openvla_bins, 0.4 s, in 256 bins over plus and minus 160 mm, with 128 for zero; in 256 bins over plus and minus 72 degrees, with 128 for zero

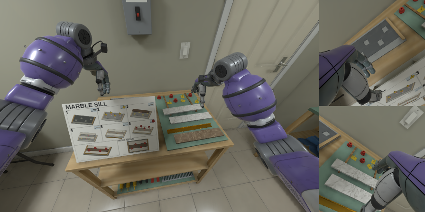R 190 -42 543, 0 75 66, -12 -65 75, 96, tips 15 -12 123, 21 106 124, 4 106 125, -13 107 122. L -252 -66 498, 4 96 28, 10 28 -96, 40, tips 15 -20 124, 21 -74 126, 4 -74 126, -12 -75 122. Base. Head -7 41. Camera 578, 0 -75 -66

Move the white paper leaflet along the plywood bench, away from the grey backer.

128 128 128 128 128 128 255 128 128 128 128 128 128 128 128 128 128 128 128 128 128 128 128 128 128 106 128 128 128 128 128 128 128 128 128 128 128 128 131 110 130 128 128
